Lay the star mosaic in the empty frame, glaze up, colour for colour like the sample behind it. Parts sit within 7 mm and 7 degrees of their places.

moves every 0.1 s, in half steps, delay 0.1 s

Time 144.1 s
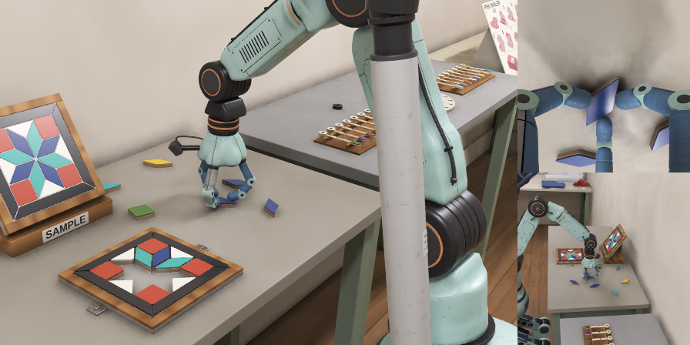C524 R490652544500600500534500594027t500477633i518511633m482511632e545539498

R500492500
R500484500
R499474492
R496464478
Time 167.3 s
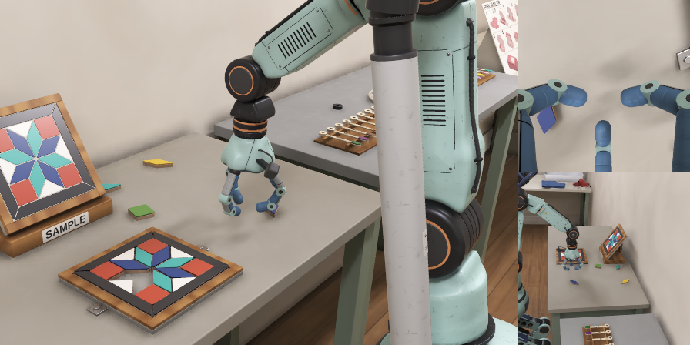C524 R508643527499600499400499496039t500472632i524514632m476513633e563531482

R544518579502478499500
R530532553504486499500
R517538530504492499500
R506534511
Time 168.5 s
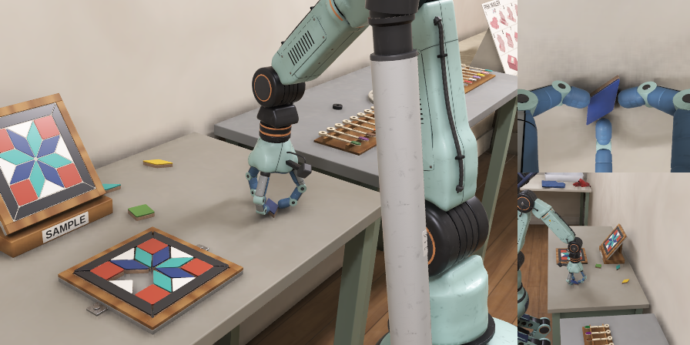C524 R515652540500600501401500484029t500478632i520512633m481511633e557533488

Rt500503500i496497500m505497500
Rt500498500i500499500m501499499
Rt500500499i498498498m503498498
Rm502498497
R500500500t500503499i497498498m503498498
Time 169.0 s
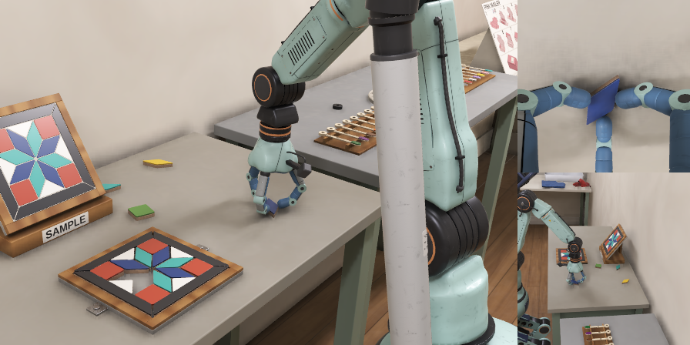C524 R515652540500600501401500484028t500477632i519511632m482511633e557533488

R500498500m502498499
R500496500
R500494500i498498499
R500488500
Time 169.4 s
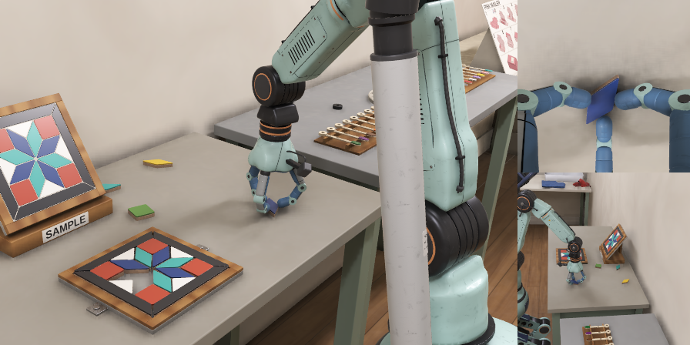C524 R515651540500600501401500484027t500477633i518511632m483510633e557533488

R499482498
R491470488500502500500
R482462475497504499500
R467470452498508501500
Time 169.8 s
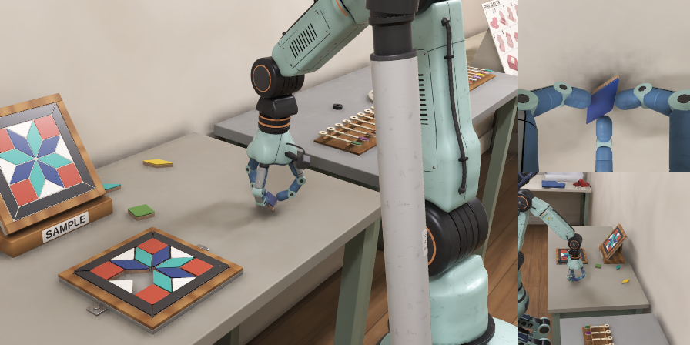C524 R513646537500600500401500486027t500477633i518511632m483510633e560532484

R451482431500512500500
R443492416500512500500
R439498410498512501500m501497499
R436500409498514501500
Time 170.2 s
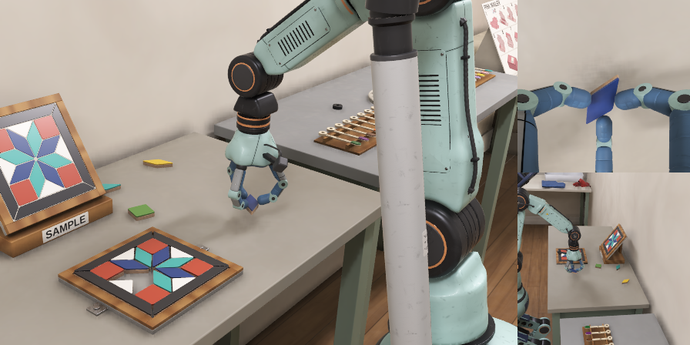C524 R501643520500600501400500495027t500477633i518511632m483510633e563531483

R434502407498514501500
R434502409498514501500
R435502407498514501500i499497499
R435500407496514501500
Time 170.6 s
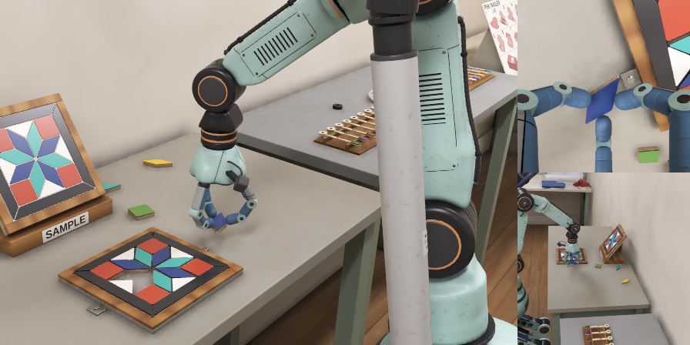C524 R487643500501600501400500506027t500477633i518511632m482510633e558532485

R435500405496514501500
R434500407498514501500
R436502409498514501500
R440502413498514501500
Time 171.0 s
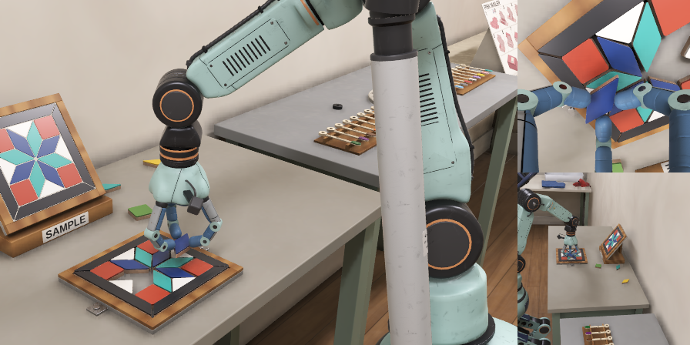C524 R473643479501600501401501516027t500477633i518510632m483510633e547535484

R446502424499512503500
R460510444499508503500
R477516466498504501500
R487512483
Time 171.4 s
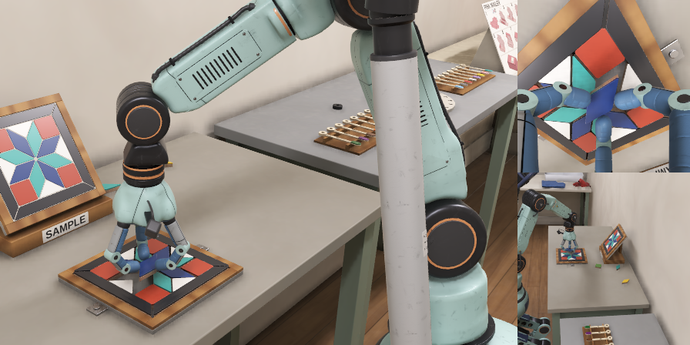C524 R465645467500600501403500523027t500477633i518510632m483510633e538538481

R496506495498502501500
R500500500
hold
R500500500
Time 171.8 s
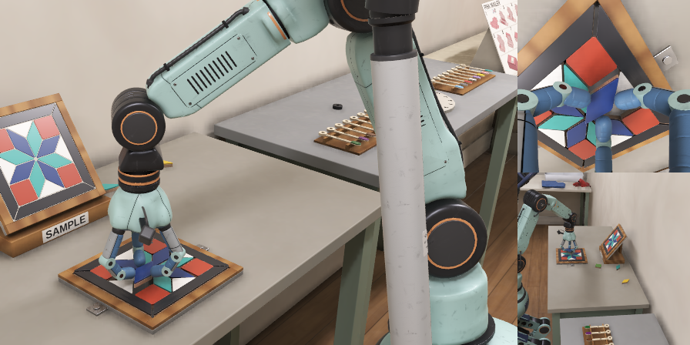C524 R464646466500600500403500524027t500477633i518510632m483510633e538538481

R500504500500498500500
R500508500
R500512500
R499514498
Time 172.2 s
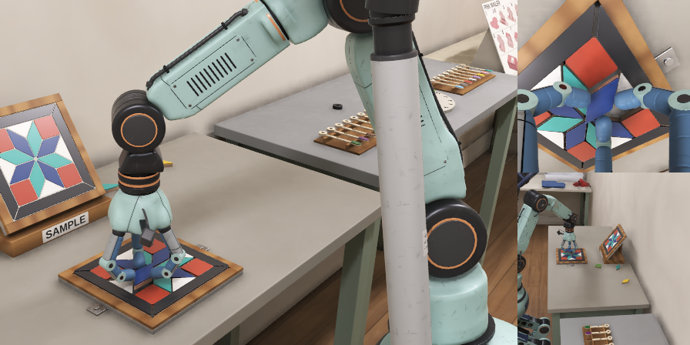C524 R464647466500600500403500523027t500477633i518510632m483510633e537538480

R499512498
R502508499
R502504499
hold
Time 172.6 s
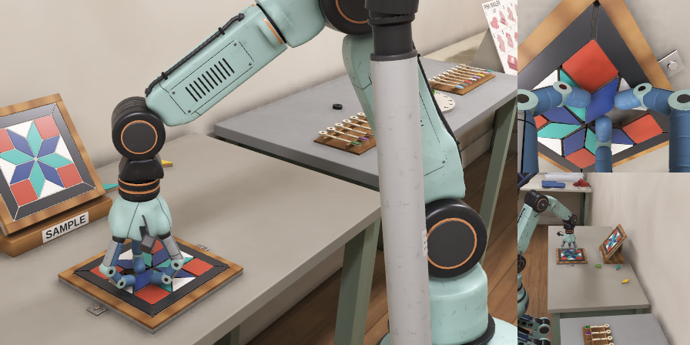C524 R464649466500600500403500523027t500477633i518510632m483510633e536539480

hold
Rt500502499i500499500m500499500
Rt500500499i499500500m501500500
R500502500t500498500i502501500m498501500
Rt500495500i504502500m496502500
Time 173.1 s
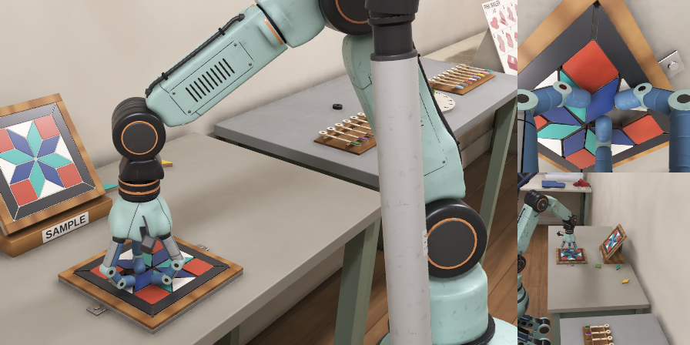C524 R464649466500600500403500523027t500476633i518511632m483510633e536539480

Ri506503500m493504500
hold
hold
hold
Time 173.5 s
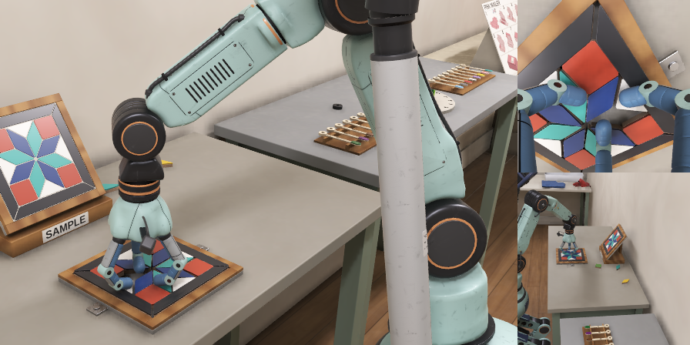C524 R464649466500600500403500523040t500472633i524514632m476514633e536539480

hold
Rt500501500
R500494500
R500486500
R501480508500496500500
R500474523500492500500
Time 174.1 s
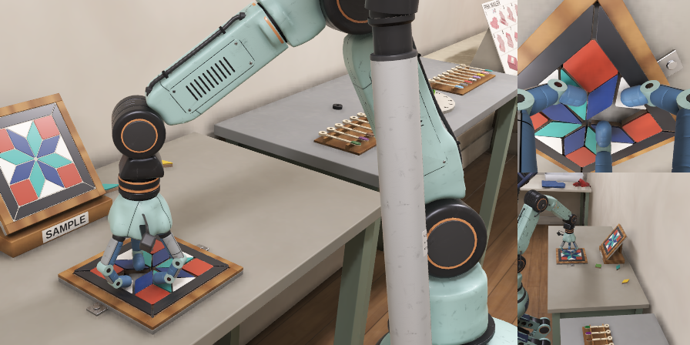C524 R464647466500600500403500523040t500472633i524514632m476514633e537538481

R497476550500484500500
R496488581500472500500
R493498603500464500500
R490500617500460500500
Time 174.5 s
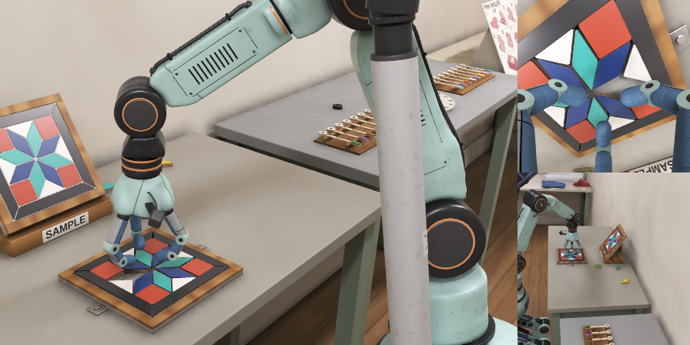C524 R464644479500600500400500506040t500472633i524514632m476514633e539538484

R486500623503458501500
R481500622503456501500
R476500624502456499500
R472500621502456499500
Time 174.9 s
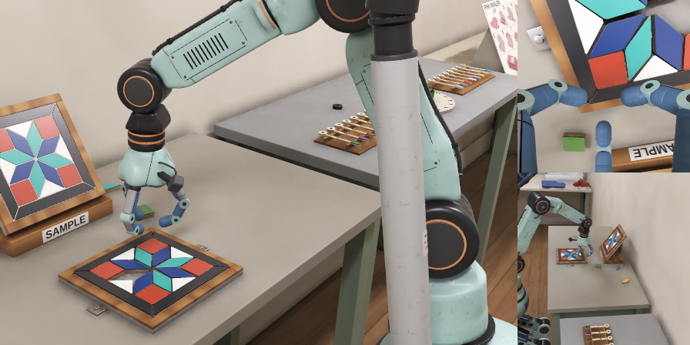C524 R460643505500600499403500475040t500473633i524514632m476514633e535541491

R465500620503456501500
R458500616503456501500
R447500611504456500500
R435500605503456501500
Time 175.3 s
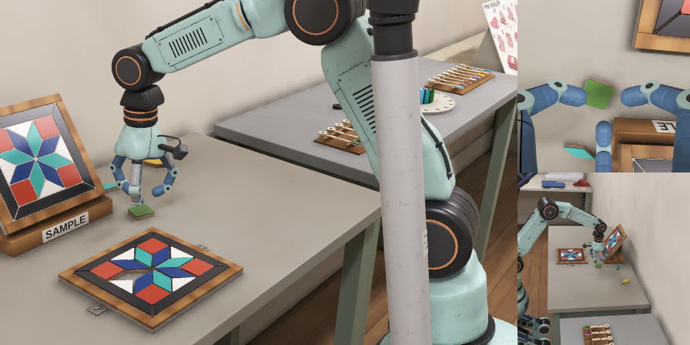C524 R452643531500600499417500444040t500473633i524514632m476514633e524550501

R426504594503458501500
R420508577503462501500
R427518555503468501500
R448532532503478501500
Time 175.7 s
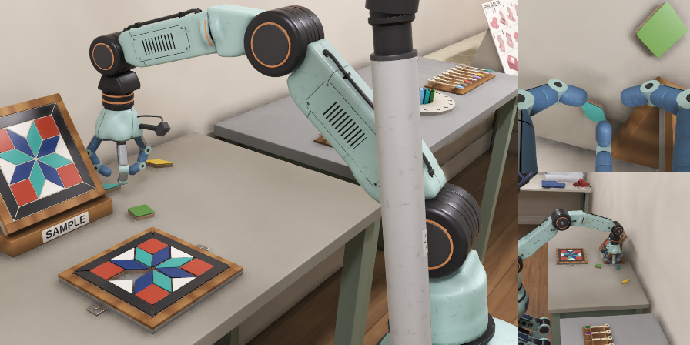C524 R436644550500600500437500422040t500473633i524514632m476514633e510569511

R470538516503488501500
R487534505
R496524500
R499510498
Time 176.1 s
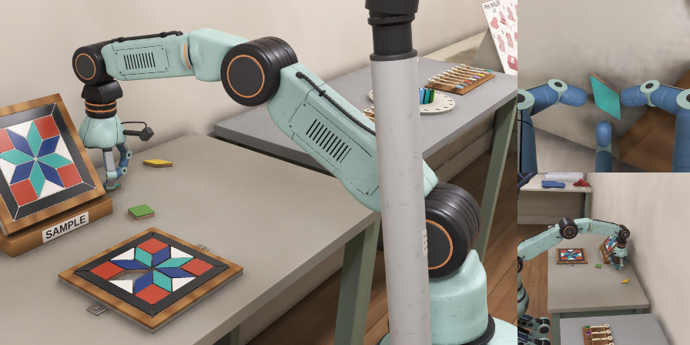C524 R430652553500600500444500417040t500473633i524514632m476514633e506576513

hold
hold
hold
Rt500505500i496498500m505497500
hold
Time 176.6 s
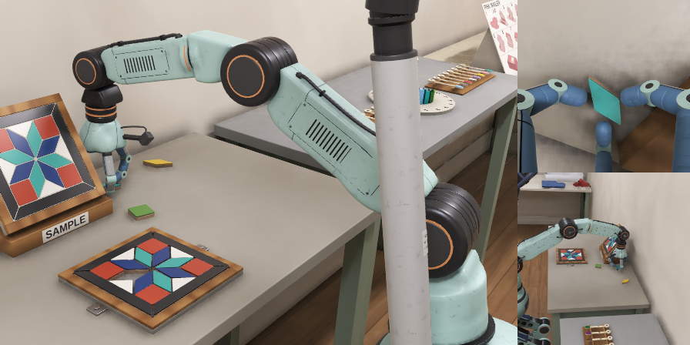C524 R430652553500600501443500418039t500473633i524514632m476514633e506575512

Ri496498500
Rt500503500i496498500m505497500
Rt500503500i496498500m505497500
Ri496498501
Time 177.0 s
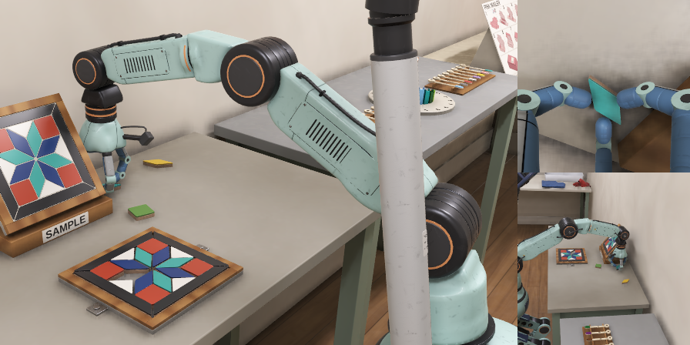C524 R430652553500600501443500418028t500478633i519511633m481510633e506575512

Rt500500499i498499499m502499498
Rt500500498i497498498m503499497
hold
Rm503500498
